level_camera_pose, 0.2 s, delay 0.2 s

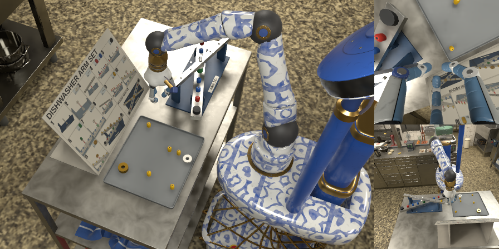R -67 1223 958, -2 100 0, -99 -2 -13, 24, tips 0 -20 146, 18 10 146, -17 10 146. Base. Camera 1360, 2 83 56, 100 -3 0
R483806489498600500401498487024t500500500i500500500m500500500 B500500500

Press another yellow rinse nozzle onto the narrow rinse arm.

R475818480499600500401499487024
